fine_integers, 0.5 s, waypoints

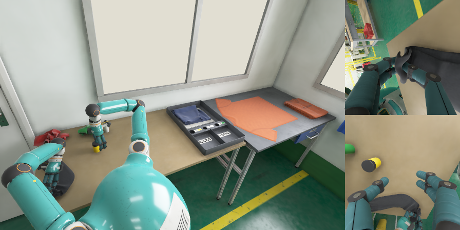R 370 -241 952, -1 0 -100, -89 46 1, 59, tips 0 -39 145, 12 37 147, -12 38 147. L 456 52 845, -25 66 -71, 24 -67 -71, 1, tips 0 6 142, 12 -12 146, -12 -12 146. Base. Camera -244 396 1727, 23 -80 -55, -94 -33 8
37037,-24106,95234,16235,-26853,-84,5940,0,-3871,14524,1152,3750,14690,-1151,3807,14685,45607,5212,84539,-23279,-4081,1796,53,0,599,14186,1152,-1165,14592,-1151,-1163,14587,0,0,0

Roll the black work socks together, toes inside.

37011,-24089,95205,16370,-26731,-123,5997,0,-3901,14527,1151,3785,14693,-1151,3843,14688,45986,4076,83664,-21589,-3695,1995,0,0,-849,13386,1152,398,13867,-1152,514,13811,-8,10,3
